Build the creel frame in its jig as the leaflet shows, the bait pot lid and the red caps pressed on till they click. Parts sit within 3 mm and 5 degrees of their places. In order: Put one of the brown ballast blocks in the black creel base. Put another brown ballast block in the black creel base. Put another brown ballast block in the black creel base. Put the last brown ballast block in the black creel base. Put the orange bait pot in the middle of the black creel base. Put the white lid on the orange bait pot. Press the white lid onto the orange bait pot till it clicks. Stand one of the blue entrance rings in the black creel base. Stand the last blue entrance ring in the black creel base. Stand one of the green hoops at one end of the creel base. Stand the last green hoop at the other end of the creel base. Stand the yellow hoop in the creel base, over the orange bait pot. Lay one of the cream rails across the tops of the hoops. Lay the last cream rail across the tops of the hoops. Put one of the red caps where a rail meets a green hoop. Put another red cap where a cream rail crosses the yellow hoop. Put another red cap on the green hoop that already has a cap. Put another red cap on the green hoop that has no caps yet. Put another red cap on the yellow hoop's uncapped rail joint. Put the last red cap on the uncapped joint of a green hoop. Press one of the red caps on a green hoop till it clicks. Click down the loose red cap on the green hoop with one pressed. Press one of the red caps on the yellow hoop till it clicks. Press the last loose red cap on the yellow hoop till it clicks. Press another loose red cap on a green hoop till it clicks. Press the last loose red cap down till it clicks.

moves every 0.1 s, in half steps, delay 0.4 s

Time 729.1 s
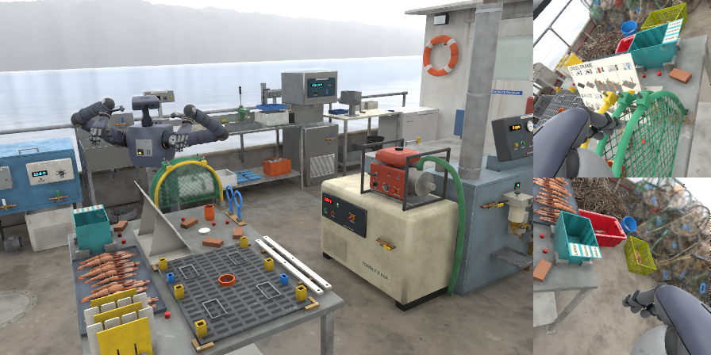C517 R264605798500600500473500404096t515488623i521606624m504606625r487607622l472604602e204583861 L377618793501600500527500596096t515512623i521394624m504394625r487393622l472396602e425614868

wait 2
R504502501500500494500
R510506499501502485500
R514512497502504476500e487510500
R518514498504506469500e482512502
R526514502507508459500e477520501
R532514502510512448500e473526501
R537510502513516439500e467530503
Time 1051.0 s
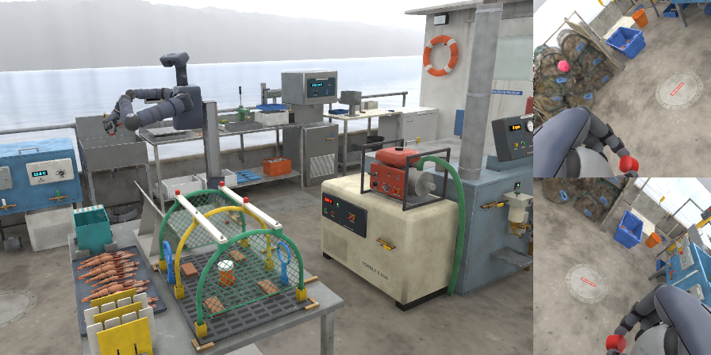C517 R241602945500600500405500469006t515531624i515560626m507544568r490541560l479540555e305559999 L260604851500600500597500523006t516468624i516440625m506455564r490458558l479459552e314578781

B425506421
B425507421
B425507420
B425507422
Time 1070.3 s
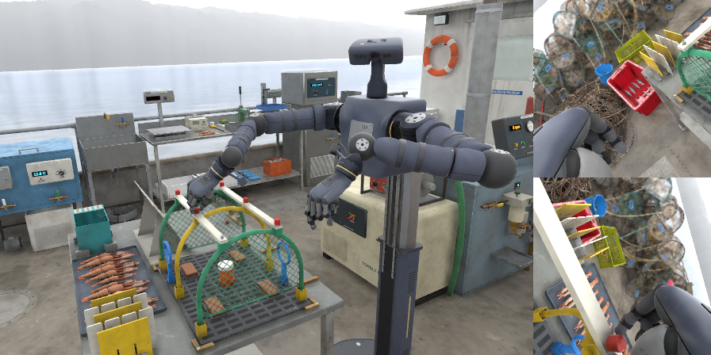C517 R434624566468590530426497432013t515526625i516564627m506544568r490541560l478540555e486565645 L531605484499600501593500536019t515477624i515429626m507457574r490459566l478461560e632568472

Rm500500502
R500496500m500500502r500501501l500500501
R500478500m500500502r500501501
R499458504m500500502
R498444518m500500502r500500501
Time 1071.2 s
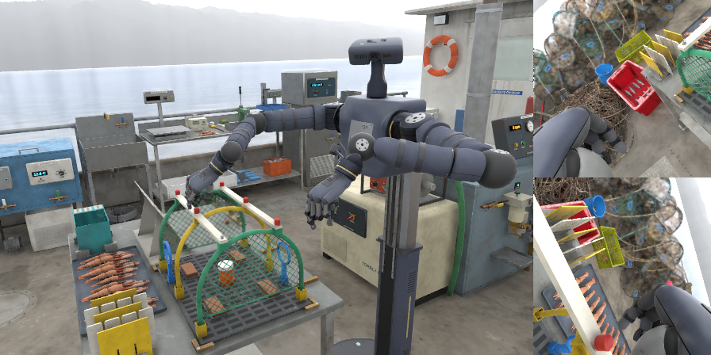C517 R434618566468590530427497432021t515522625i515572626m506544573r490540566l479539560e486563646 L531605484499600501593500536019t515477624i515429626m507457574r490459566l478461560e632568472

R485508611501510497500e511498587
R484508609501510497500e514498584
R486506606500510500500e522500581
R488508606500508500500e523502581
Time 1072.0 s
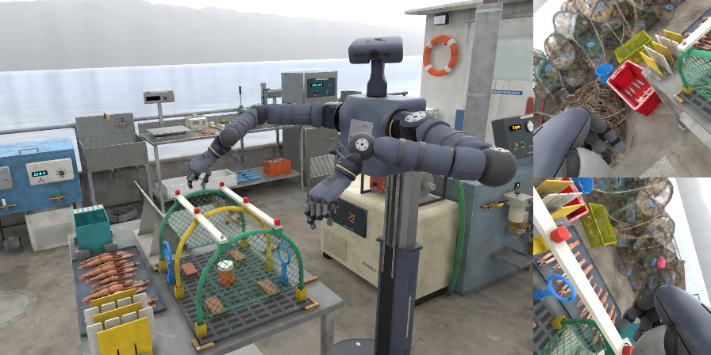C517 R429614606472590534419497442021t515522625i515572626m506544574r490540566l479539560e489559677 L531605484499600501593500536019t515477624i515429626m507457574r490459566l478461560e632567472

R484506607500510500500e540504560
R484508607499510498500e538504557
R486508606501510497500e538504550
R486510606502510499500e537502547
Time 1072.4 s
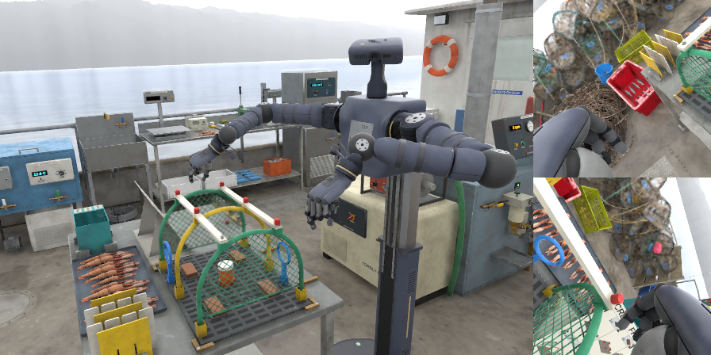C517 R425616630474590536415497448021t515522625i515572626m506544574r490540566l479539560e496560694 L531605484499600501593500536019t515477624i515429626m507457574r490459566l478461560e632568472

R488516606500510500500e538502542
R493528602500512500500
R500542597500514500500
R508558590500514500500
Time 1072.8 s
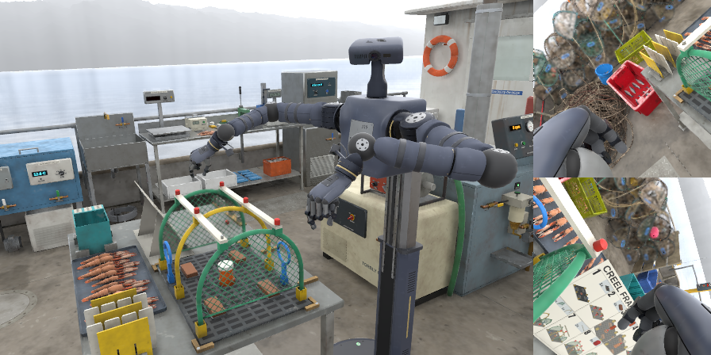C517 R422617653478590538411498454021t515522625i515572626m506544574r490540566l479539560e504561706 L531605484499600501593500536019t515477624i515429626m507457574r490459566l478461560e632568472

R513568582502514499500
R518578572502514499500
R521584562500514500500
R524588557500516500500
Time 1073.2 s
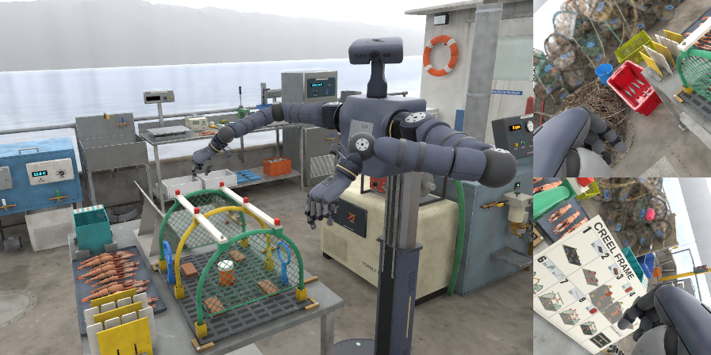C517 R421625675482590540407498463021t515522625i515572626m506544574r490540566l479539560e512562714 L531605484499600501593500536019t515477624i515429626m507457574r490459566l478461560e632568472

R526588557500516500500
R526588557500514500500
R528588556500514500500
R527588554500514500500e487518487
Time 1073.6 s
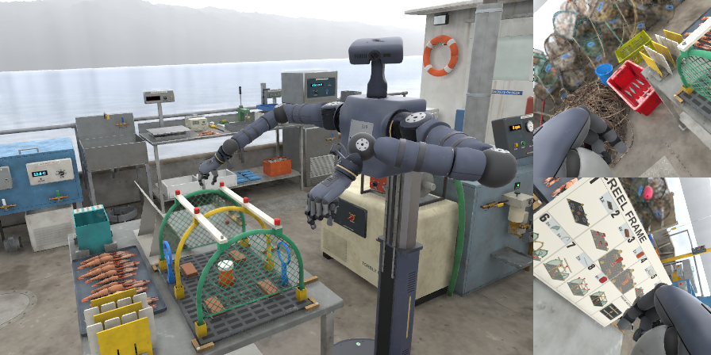C517 R426642691487590542404499473021t515522625i515572626m506544574r490540566l479539560e516565718 L531605484499600501593500536019t515477624i515429626m507457574r490459566l478461560e632568472

R525588555500514500500
R524586557500514500500
R526588557499514498500
R524582553500514500500
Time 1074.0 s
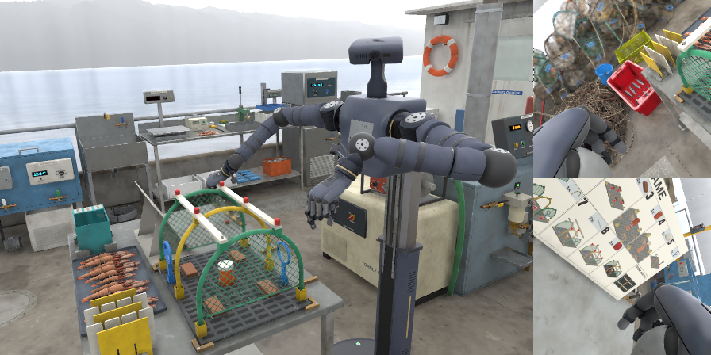C517 R432662703492590543401499484021t515522625i515572626m506544574r490540566l479539560e516569718 L531605484499600501593500536019t515477624i515429626m507457574r490459566l478461560e632568472

R523574547500512500500
R519558536500510500500
R513540525502508499500
R506520513
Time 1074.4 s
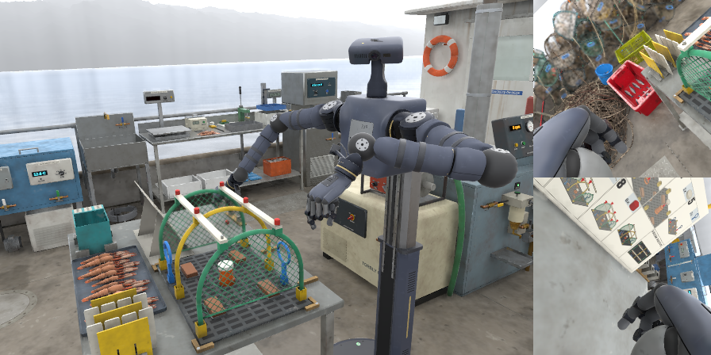C517 R437681716497590544400500495021t515522625i515572626m506544574r490540566l479539560e513575714 L531605484499600501593500536019t515477624i515429626m507457574r490459566l478461560e632568472

hold
hold
hold
hold
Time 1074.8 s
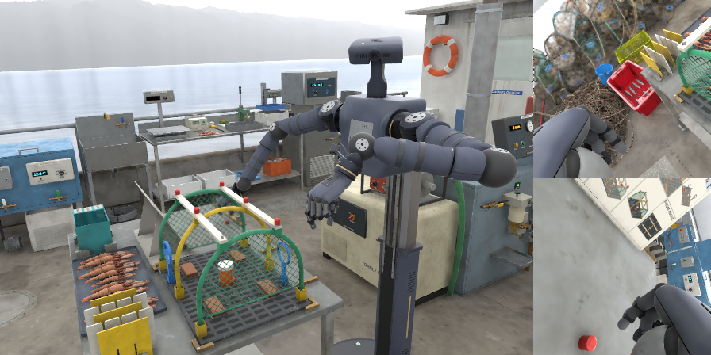C517 R441693723501590544400500501021t515522625i515572626m506544574r490540566l479539560e512583710 L531605484499600501593500536019t515477624i515429626m507457574r490459566l478461560e632568472

hold
R498500501
hold
R498500501
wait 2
R502516499t500502500i500498500
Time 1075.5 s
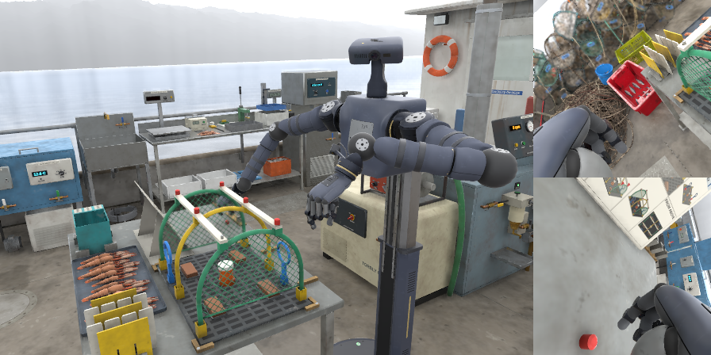C517 R441693723501590544400500501021t515522625i515572626m506544574r490540566l479539560e512584709 L531605484499600501593500536019t515477624i515429626m507457574r490459566l478461560e632568472

R504534499498500501500t500506499i500493499m500500499r500500499l500500499
R503542497t500502500i500498500m500500501r499500500l501500500
R502540499m500500501e491532474
R502534499m500500501
R499524498
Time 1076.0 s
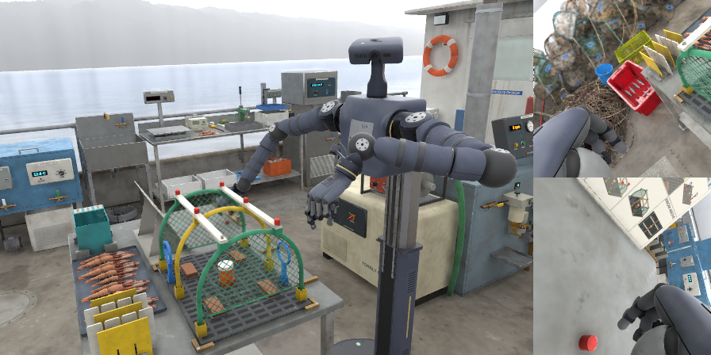C517 R441694723501590544400500501021t515522625i515572626m506544574r490540566l479539560e511585708 L531605484499600501593500536019t515477624i515429626m507457574r490459566l478461560e632568472

R502512499r501500500
R500504500
hold
hold
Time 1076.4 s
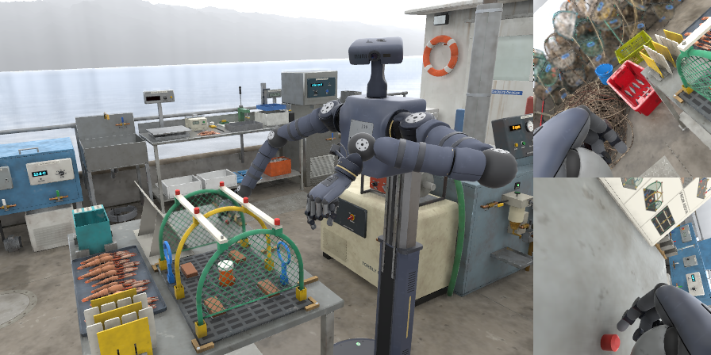C517 R441703723500590543400500501017t515524625i515570626m506543575r490540566l479539560e510592703 L531605484499600501593500536019t515477624i515429626m507457574r490459566l478461560e632568472

hold
hold
Rt500506500i500493500
hold
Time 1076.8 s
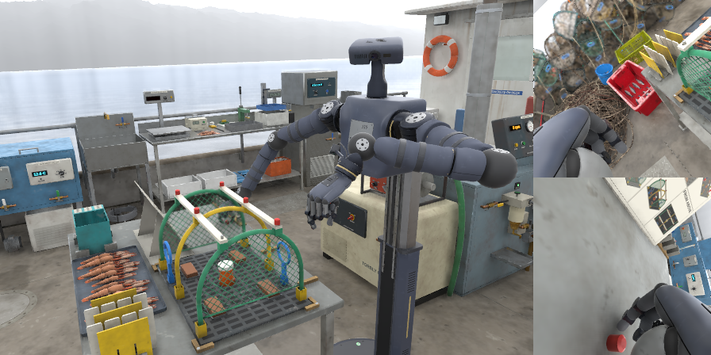C517 R441704723500590544400500501017t515524625i515570626m506543575r491540566l479539560e510594702 L531605484499600501593500536019t515477624i515429626m507457574r490459566l478461560e632568472

Rt500506500i500493500
Rt500505500i500492500
Rt500505500i501493500
Rt500505499i501491499
Ri501493497m500500499
Rt501508497i502490496m500500497r500500497l500500498
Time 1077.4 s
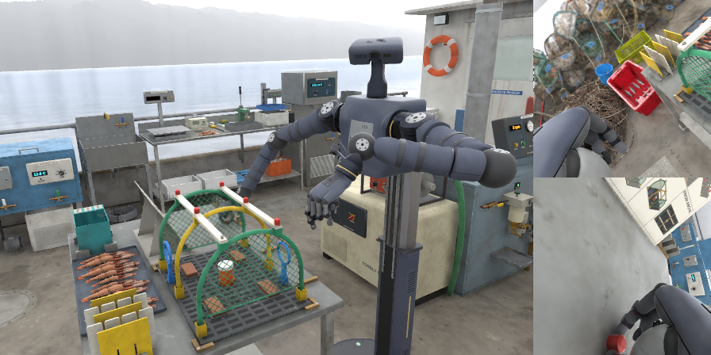C517 R441704723500590544400500501008t515530625i515563626m506543575r491540566l479539560e510594702 L531605484499600501593500536019t515477624i515429626m507457574r490459566l478461560e632568472

Rt501508498i501492497l500500497
Rt501505499i501495499m500500497r500500497 L500500500
Rm500500497r499500497l500500498
Rt501506499m500500497l500501498
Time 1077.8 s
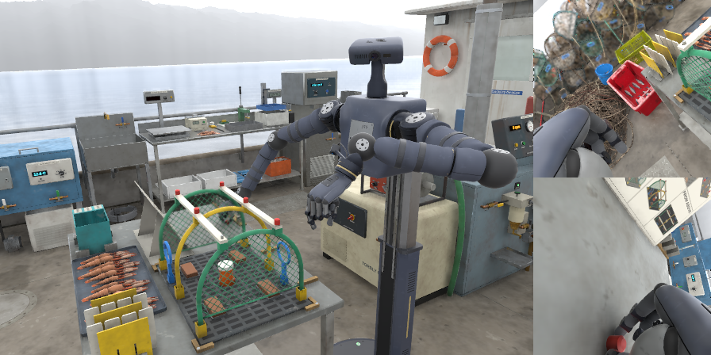C517 R441704723500590544400500501006t515531625i515560626m506543574r491540566l479539560e510594702 L531605484499600501593500536019t515477624i515429626m507457574r490459566l478461560e632568472

Rt501506498m500500497r500501498
R500488500
R500466500
R499440492500498500500
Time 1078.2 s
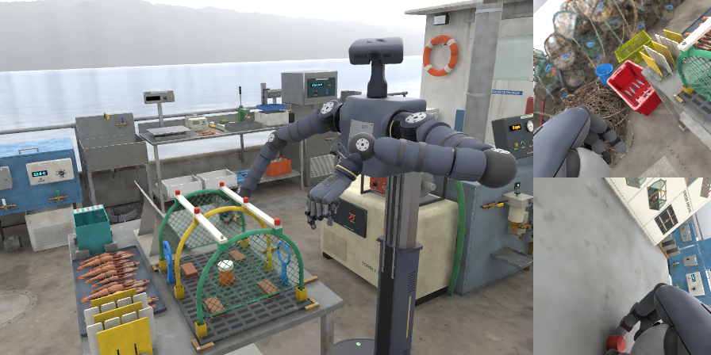C517 R441704723500590544400500501006t515531625i516560626m506544570r490540562l479539556e510594702 L531605484499600501593500536019t515477624i515429626m507457574r490459566l478461560e632568472

R499422473500494500500
R497414454500490500500
R496416438500486500500
R494418428500486500500t500506499i500494498
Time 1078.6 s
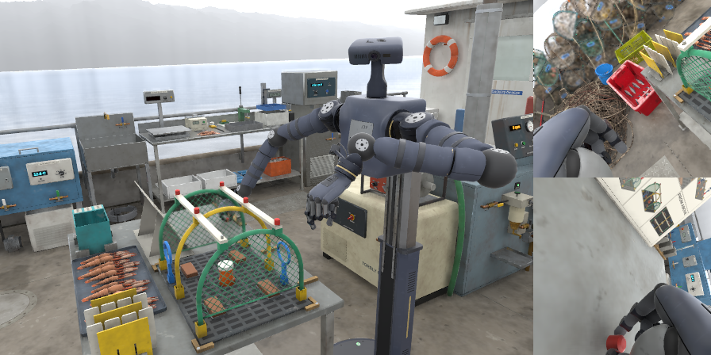C517 R441699723500590544400500501006t515531624i516560626m506544568r490541561l479540555e510591704 L531605484499600501593500536019t515477624i515429626m507457574r490459566l478461560e632568472

R493420424500486500500t500507499i501493498m500500499r499501499l500500499
R493420424500484500500t500508498i501492497
R494422426499484498500t501509498m500500498r500501498l500501498
R494420428499484498500t501508498m500500498r500501498e505472509
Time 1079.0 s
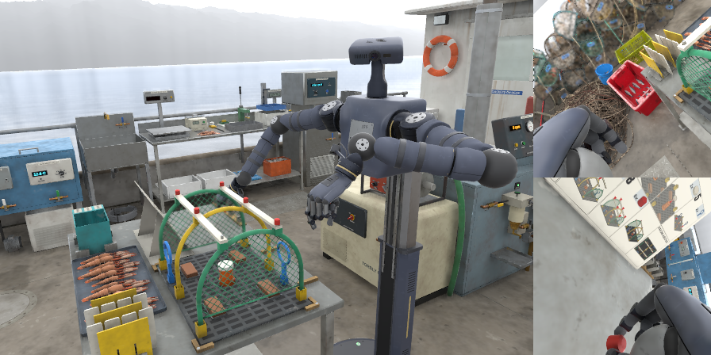C517 R440681711496590544400499493005t515531624i516560626m506544568r490541561l479540555e513577713 L531605484499600501593500536019t515477624i515429626m507457574r490459566l478461560e632568472

R494420428500484500500m500501498
R494420426500486500500t501507498i501493498
R496422425500486500500t501506498i501494498
R493420424500484500500t501505499i501495499m500499501r500500501
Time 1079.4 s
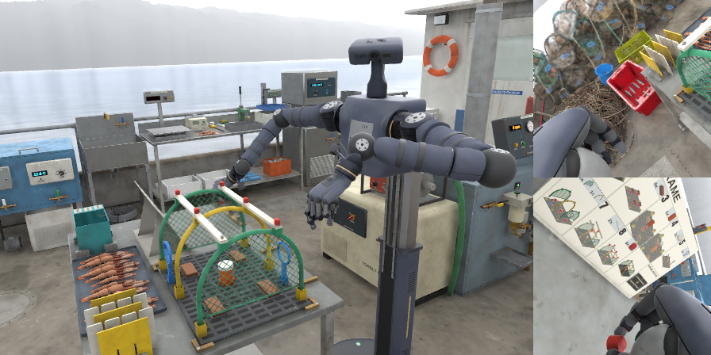C517 R439664695491590543402500481005t515532625i516560626m506544567r490542559l478541554e517570718 L531605484499600501593500536019t515477624i515429626m507457574r490459566l478461560e632568472

R494420426499484498500m500499502r500499501l501499501
R494420426499484498500t500506499r500499502
R495422424500484500500
R497426418500484500500
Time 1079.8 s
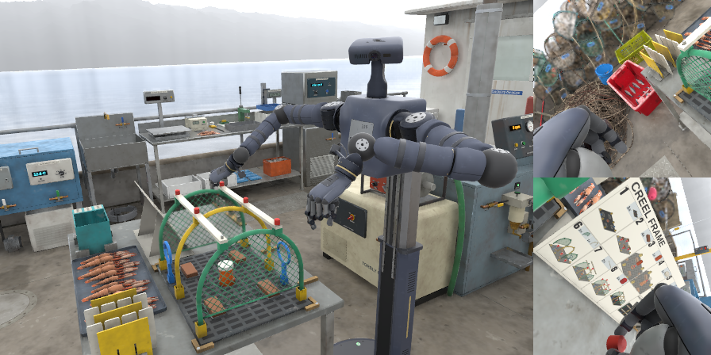C517 R437646679486590542405499470006t515531624i516560626m506545565r490542558l478541553e517566719 L531605484499600501593500536019t515477624i515429626m507457574r490459566l478461560e632568472

R502432415500482500500e471484476
R507442409500478500500e469484471
R513454402500476500500e466488467
R518468399500474500500e464492462
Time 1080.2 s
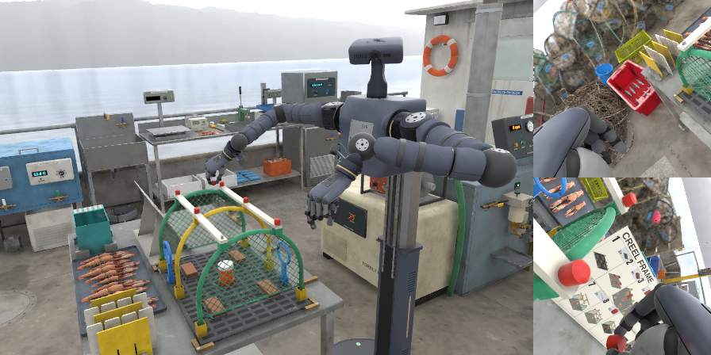C517 R436629662481590540409500458005t515532625i516560626m507544567r490541560l479540554e514564716 L531605484499600501593500536019t515477624i515429626m507457574r490459566l478461560e632568472

R522478397500472500500e465494459
R526486396498472501500e465494455
R528492395498472501500
R530494397500470500500
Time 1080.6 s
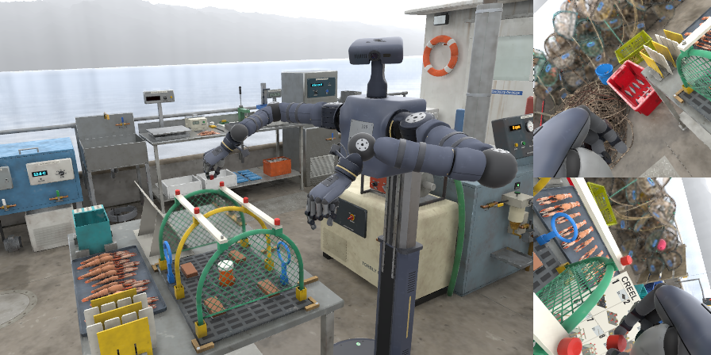C517 R438617641475590536417500444005t515532625i516560626m507544567r490541560l479540554e507561710 L531605484499600501593500536019t515477624i515429626m507457574r490459566l478461560e632568472

R530496397500470500500
R530496395500470500500
R530496395499470498500e469494434 Le500502500
R528496395497472499500e472492436
